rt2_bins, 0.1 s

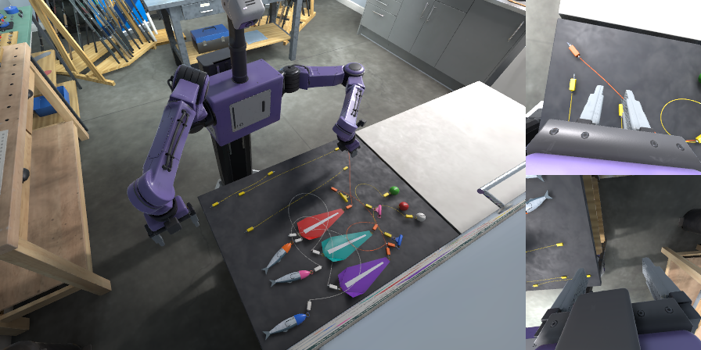R 488 -468 274, 0 0 -100, 0 -100 0, 94. L 452 337 85, 6 47 -88, 99 -13 0, 34. Base. Camera 857 -427 934, -49 33 -81, 55 83 1

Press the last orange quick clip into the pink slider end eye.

0 128 128 128 128 128 128 0 121 135 128 133 129 159 163 128 128 128
